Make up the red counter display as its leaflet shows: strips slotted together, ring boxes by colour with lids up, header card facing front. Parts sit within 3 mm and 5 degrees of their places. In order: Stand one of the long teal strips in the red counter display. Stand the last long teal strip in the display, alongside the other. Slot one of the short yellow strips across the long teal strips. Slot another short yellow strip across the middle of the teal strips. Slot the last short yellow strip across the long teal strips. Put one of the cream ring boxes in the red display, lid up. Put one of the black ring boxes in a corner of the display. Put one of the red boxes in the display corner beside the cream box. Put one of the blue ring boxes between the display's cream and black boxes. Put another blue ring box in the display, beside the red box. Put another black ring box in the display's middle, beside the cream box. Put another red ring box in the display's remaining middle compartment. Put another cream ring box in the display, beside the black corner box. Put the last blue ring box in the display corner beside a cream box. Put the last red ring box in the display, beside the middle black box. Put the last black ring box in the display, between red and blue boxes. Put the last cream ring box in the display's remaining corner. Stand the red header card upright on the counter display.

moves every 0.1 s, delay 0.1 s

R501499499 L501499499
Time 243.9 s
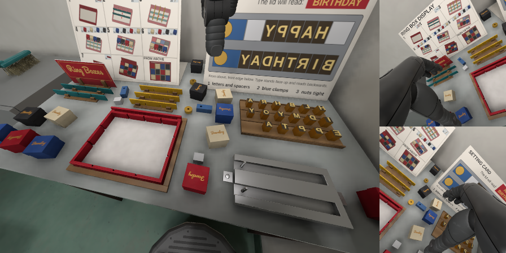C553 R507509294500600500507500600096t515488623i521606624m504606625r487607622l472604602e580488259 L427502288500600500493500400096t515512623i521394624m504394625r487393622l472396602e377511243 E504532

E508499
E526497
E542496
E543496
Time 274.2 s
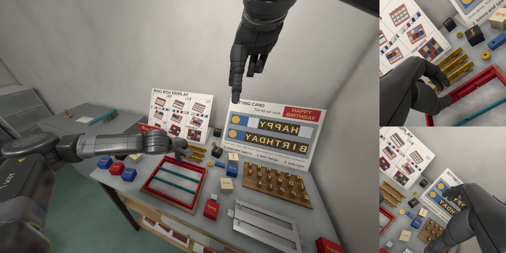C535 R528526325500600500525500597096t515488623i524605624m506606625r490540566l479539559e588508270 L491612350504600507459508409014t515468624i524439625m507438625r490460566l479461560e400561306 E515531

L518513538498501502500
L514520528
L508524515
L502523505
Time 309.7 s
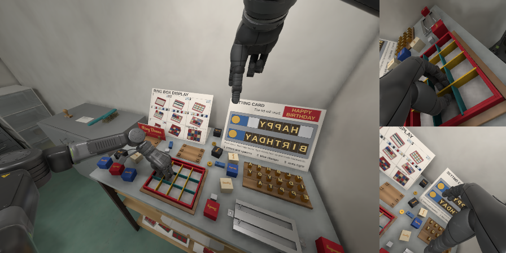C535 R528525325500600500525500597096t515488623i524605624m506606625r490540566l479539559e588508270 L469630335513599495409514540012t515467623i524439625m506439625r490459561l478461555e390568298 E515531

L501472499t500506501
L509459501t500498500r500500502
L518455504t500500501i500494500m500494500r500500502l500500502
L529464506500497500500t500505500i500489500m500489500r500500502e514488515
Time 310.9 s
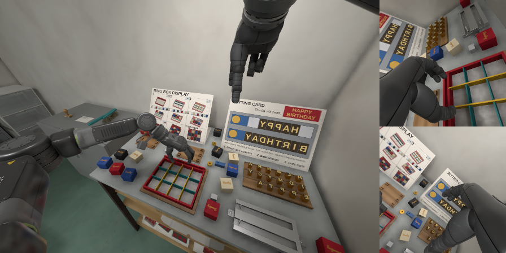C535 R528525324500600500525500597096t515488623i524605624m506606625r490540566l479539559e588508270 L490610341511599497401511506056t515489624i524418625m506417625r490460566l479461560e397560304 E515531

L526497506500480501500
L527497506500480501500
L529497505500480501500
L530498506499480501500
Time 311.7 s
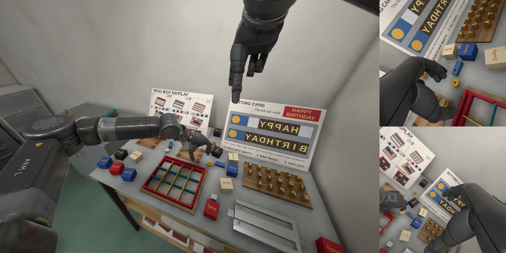C535 R528525325500600500525500597096t515488623i524605624m506606625r490540566l479539559e588508270 L512609347508600500412507452056t515489624i524418625m506417625r490460566l479461560e412552314 E515531

L530499507499480502500e536493512
L529499507500480501500
L528500506500480501500
L526501505500480501500
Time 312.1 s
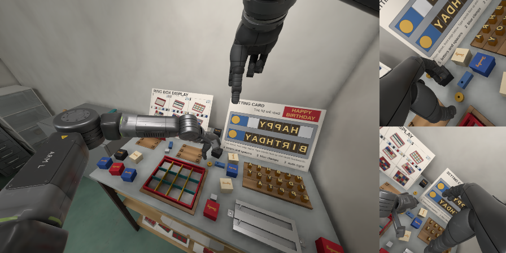C535 R528526325500600500525500597096t515488623i524605624m506606625r490540566l479539559e588508270 L524609351505600501429504430056t515489624i524418625m506417625r490460566l479461560e427550319 E515531

L525501505500480501500
L524501505500480501500
L523501505499480502500e540498502
L521501505499480502500e539497500
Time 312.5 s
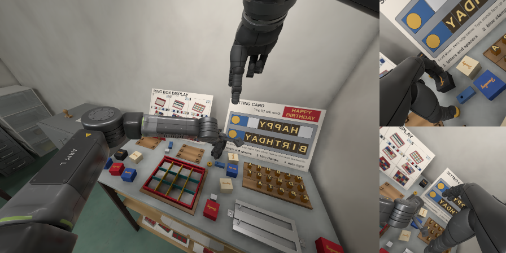C535 R528526325500600500525500597096t515488623i524605624m506606625r490540566l479539559e588508270 L534610353503600501451503413056t515489624i524418625m506417625r490460566l479461560e442551322 E515531

L519501505499481502500
L519502504500482501500
L520503504500485501500
L526508506500491501500
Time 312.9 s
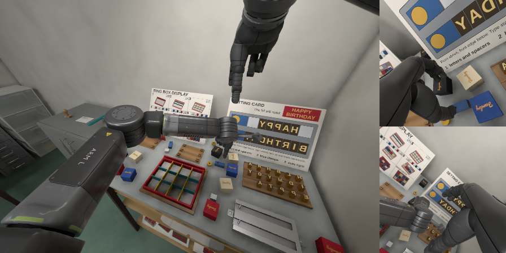C535 R528525324500600500525500597096t515488623i524605624m506606625r490540566l479539559e588508270 L542611356501600500475500403056t515489624i524418625m506417625r490460566l479461560e457550321 E515531

L529512508
L525517506
L516518503
L507512501
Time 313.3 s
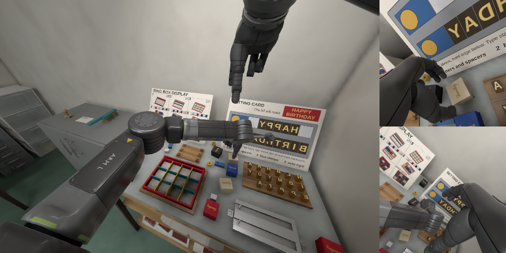C535 R528525324500600500525500597096t515488623i524605624m506606625r490540566l479539559e588508270 L553617359500600499483499401056t515489624i524418625m506417625r490460566l479461560e472556318 E515531

L501504500
hold
hold
hold
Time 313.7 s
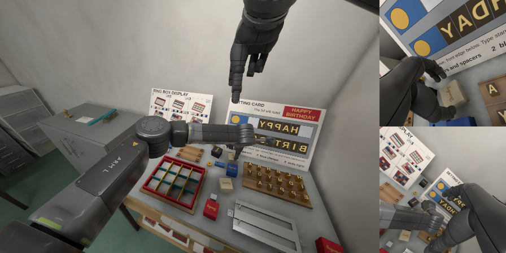C535 R528525324500600500525500597096t515488623i524605624m506606625r490540566l479539559e588508270 L554619359500600500483500401056t515489624i524418625m506417625r490460566l479461560e473557318 E515531

hold
hold
L499500500
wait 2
L499498499
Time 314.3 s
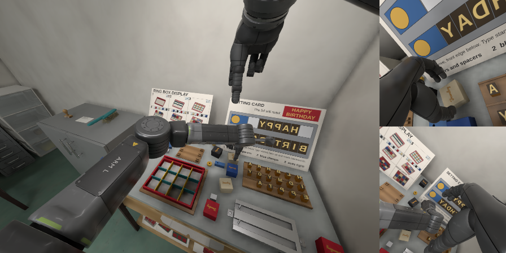C535 R528525324500600500525500597096t515488623i524605624m506606625r490540566l479539559e588508270 L554619359500600500483500401056t515489624i524418625m506417625r490460566l479461560e473557318 E515531

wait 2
L498505500500499500500e502500499
L498511500501498500500
L499514499
L499512499
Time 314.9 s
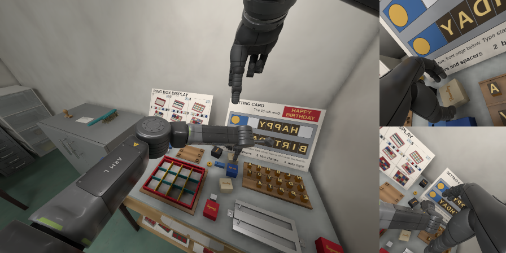C535 R528526325500600500525500597096t515488623i524605624m506606625r490540566l479539559e588508270 L554622360500600500484500401056t515489624i524418625m506417625r490460566l479461560e473558318 E515531

L499506500
hold
L499499499
Lt500496500i500503500m500502500
Lt500494500i500505500m500505500
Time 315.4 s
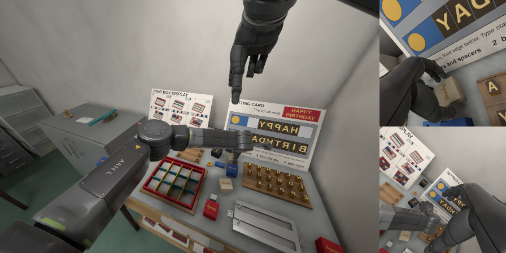C535 R528526325500600500525500597096t515488623i524605624m506606625r490540566l479539559e588508270 L554625360500600501485501401056t515489624i524418625m506417625r490460566l479461560e474560318 E515531

Li500505500
Lt500496500i500505500m500505500
Lt500496500i500505500m500504500
Lt500501500i500499500m500504500
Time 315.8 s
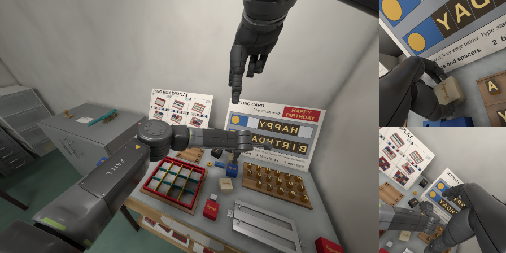C535 R528526325500600500525500597096t515488623i524605624m506606625r490540566l479539559e588508270 L554625360500600501485501401046t515484624i524423625m506423625r490460566l479461560e474560318 E515531

Lt500497500i500501500m500501500
Lt501492499i500502500m500501500r500499498l500500498
L499497499t501490499i500504500m500502500r500500497l501500497
L500485499t500490499i500505500m500504499r500500497
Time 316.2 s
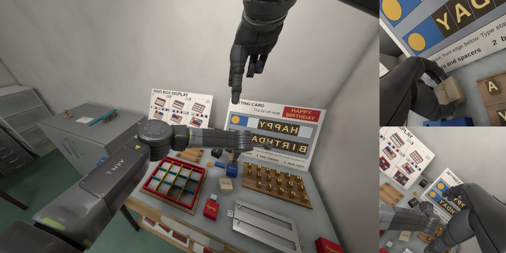C535 R528526325500600500525500597096t515488623i524605624m506606625r490540566l479539559e588508270 L554625360500600501485501401044t515483624i524423625m506423625r490460565l478461559e474560318 E515531

L498470499i499506499m500505499r500500497l501499497
L491457498r500500497
L480453496r500500497l500500498e476471506
L464462493499502500500t501491499r500500497l500500498e458473508
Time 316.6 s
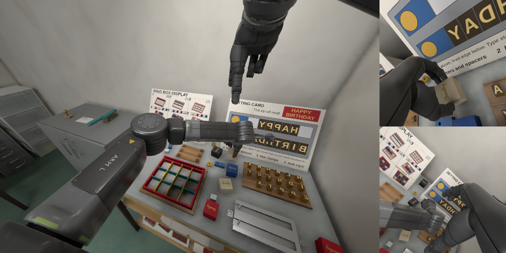C535 R528526325499600500525500597096t515488623i524605624m506606625r490540566l479539559e588508270 L552613359500600501485501401043t515483624i524424625m507424625r490460561l479460555e471555319 E515531

L450475491499504500500e445480508
L441486489499506500500r500499497l500499498
L439492489500506500500
L439497488500506500500
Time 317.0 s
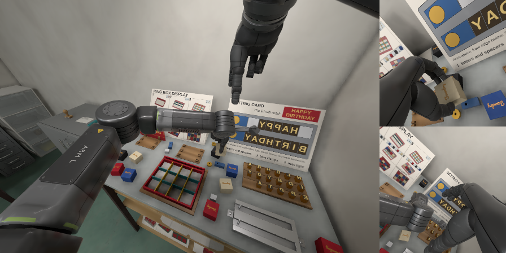C535 R528526325500600500525500597096t515488623i524605624m506606625r490540566l479539559e588508270 L532604356500600501479501402043t515483624i523424625m507424625r490459558l479460553e451546322 E515531

L440498489499506500500r499499499l500499499e437499492
L440500489499506501500e438499487
L440502489499506501500e439502482
L441504488500507501500r500498499l500499499e440504477
